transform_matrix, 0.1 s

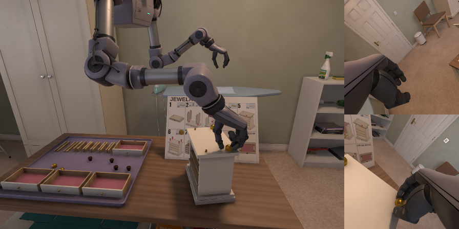R 474 -406 1031, -1 -1 -100, 94 34 -1, 25, tips 15 27 124, 22 67 125, 5 67 125, -11 40 66, -27 37 59. L 447 299 1191, 10 6 -99, -99 8 -10, 25, tips 15 -27 124, 22 -67 125, 5 -66 125, -13 -67 122, -32 -68 110. Base. Camera 429 -957 1329, -21 91 -35, 97 22 -2
right matrix: -0.343 0.939 -0.012 0.474 0.939 0.343 -0.012 -0.406 -0.007 -0.015 -1.000 1.031; gripper: 0.025; thumb: 0.015 0.027 0.124; index: 0.022 0.067 0.125; middle: 0.005 0.067 0.125; ring: -0.011 0.040 0.066; little: -0.027 0.037 0.059
left matrix: -0.071 -0.992 0.105 0.447 -0.995 0.078 0.063 0.299 -0.071 -0.100 -0.992 1.191; gripper: 0.025; thumb: 0.015 -0.027 0.124; index: 0.022 -0.067 0.125; middle: 0.005 -0.066 0.125; ring: -0.013 -0.067 0.122; little: -0.032 -0.068 0.110
base: 0.000 0.000 0.000

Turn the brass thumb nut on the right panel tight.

right matrix: -0.726 0.687 -0.004 0.475 0.687 0.726 0.002 -0.407 0.004 -0.002 -1.000 1.033; middle: 0.005 0.068 0.125; little: -0.027 0.038 0.059
left matrix: -0.071 -0.992 0.105 0.447 -0.995 0.078 0.064 0.299 -0.072 -0.100 -0.992 1.191; index: 0.022 -0.067 0.126
